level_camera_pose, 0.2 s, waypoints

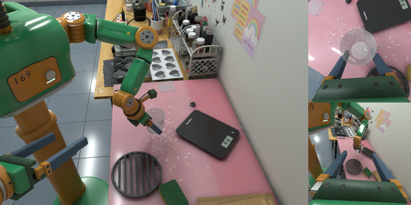R -188 391 300, 41 36 84, 90 -27 -33, 80. L -8 683 597, 38 87 31, 63 0 -78, 67. Camera 1544, 0 68 73, 100 0 0
R453598325541536584590473467080 L498671399538587531563500422067

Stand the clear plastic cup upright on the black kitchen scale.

L512671401543587524550500413066
